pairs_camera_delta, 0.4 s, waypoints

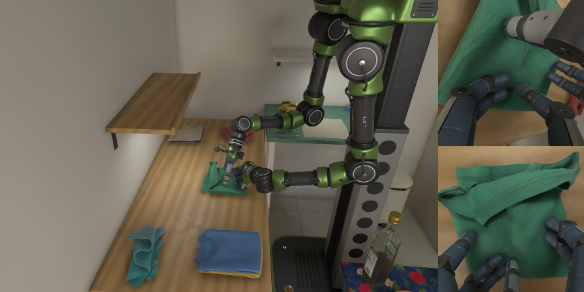R 34 128 1442, -23 83 51, 13 -50 86, 96, tips 0 -57 146, 12 56 147, -12 56 147. L 88 156 1432, -30 40 87, -23 -91 34, 7, tips 0 13 145, 12 -12 147, -12 -11 146. Base. Camera 891, -1 -86 -51

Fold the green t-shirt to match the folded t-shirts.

R: position x=-1 y=+1 z=+1 grip=+1 thumb thumb_x=+0 thumb_y=+0 thumb_z=+0 index index_x=+0 index_y=+1 index_z=+0 middle middle_x=+0 middle_y=+0 middle_z=+0 | L: position x=+0 y=+1 z=+1 grip=+3 thumb thumb_x=+0 thumb_y=+0 thumb_z=+0 index index_x=+0 index_y=-2 index_z=+0 middle middle_x=+0 middle_y=-4 middle_z=+1 | base forward=+0 left=+0 turn_left=+0.0
